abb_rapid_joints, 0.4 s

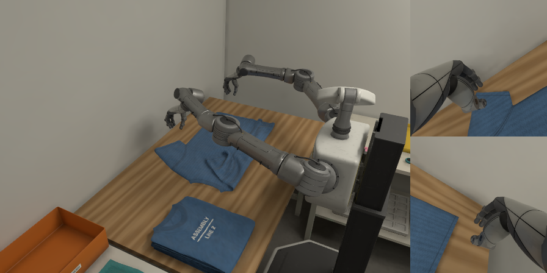R joints 78 72 -71 66 86 -60 19, 781 -556 142, -6 1 -100, 99 -10 -6, 31, tips 15 27 134, 25 74 135, 7 74 135, -11 75 131. L joints 100 14 -77 26 -106 63 -141, 856 -56 143, 5 1 -100, -100 -3 -5, 31, tips 15 -27 134, 24 -75 135, 6 -74 135, -11 -75 131. Torso joints 554. Base. Camera -44 1248 1073, 41 -74 -54, -87 -49 -1
T_ROB_R: MoveAbsJ [78.2,71.8,-71.1,65.9,86.0,-60.0,19.4], vmax, fine, tool0;
T_ROB_R: g_MoveTo 30.9;
T_ROB_R: Set_thumb [14.7,27.1,134.2];
T_ROB_R: Set_index [25.0,74.2,135.3];
T_ROB_R: Set_middle [6.8,74.3,135.5];
T_ROB_R: Set_ring [-11.1,74.8,131.1];
T_ROB_L: MoveAbsJ [99.9,13.5,-77.3,25.7,-105.9,62.6,-140.9], vmax, fine, tool0;
T_ROB_L: g_MoveTo 31.1;
T_ROB_L: Set_thumb [14.7,-27.2,134.3];
T_ROB_L: Set_index [24.5,-74.7,135.2];
T_ROB_L: Set_middle [6.1,-74.4,134.9];
T_ROB_L: Set_ring [-11.1,-75.0,131.4];
Set_torso [553.6];
Set_base [0.0,0.0,0.0];

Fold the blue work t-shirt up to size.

T_ROB_R: MoveAbsJ [78.2,72.3,-71.0,66.5,86.0,-60.0,19.7], vmax, fine, tool0;
T_ROB_R: g_MoveTo 31.1;
T_ROB_R: Set_thumb [14.4,27.1,134.2];
T_ROB_R: Set_ring [-11.0,74.9,131.1];
T_ROB_L: MoveAbsJ [100.0,14.0,-77.4,26.7,-106.0,62.8,-140.3], vmax, fine, tool0;
T_ROB_L: g_MoveTo 31.4;
T_ROB_L: Set_thumb [14.5,-27.1,134.3];
T_ROB_L: Set_index [24.4,-74.7,135.2];
T_ROB_L: Set_ring [-11.0,-75.1,131.3];
Set_base [46.9,-2.6,-1.1];
